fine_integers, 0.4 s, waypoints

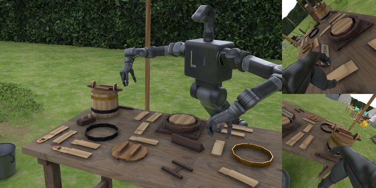R 407 -312 154, -11 26 -96, 91 41 1, 96, tips 15 -12 123, 23 106 124, 6 107 125, -10 40 66, -22 39 60. L 421 463 76, 0 0 -100, -51 86 0, 54, tips 15 -13 124, 24 -82 126, 6 -81 125, -10 -40 66, -21 -39 60. Base. Camera 1374 1167 638, -55 -78 -31, -81 58 0
40670,-31185,15367,-15796,-24326,-2303,9600,1496,-1213,12303,2336,10553,12437,613,10669,12542,-985,4036,6597,-2155,3911,5983,42102,46305,7614,8226,-30288,-37,5376,1518,-1262,12443,2356,-8155,12573,634,-8122,12543,-975,-3999,6613,-2120,-3913,5976,0,0,0

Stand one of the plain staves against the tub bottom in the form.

40688,-31176,15364,-15790,-24319,-2309,9600,1506,-1195,12309,2343,10566,12446,587,10643,12514,-987,4035,6572,-2122,3917,5945,41892,46270,2481,8249,-30370,-3,5374,1525,-1291,12443,2358,-8137,12572,637,-8107,12541,-1056,-4000,6613,-2058,-3870,5985,-5,-11,-6
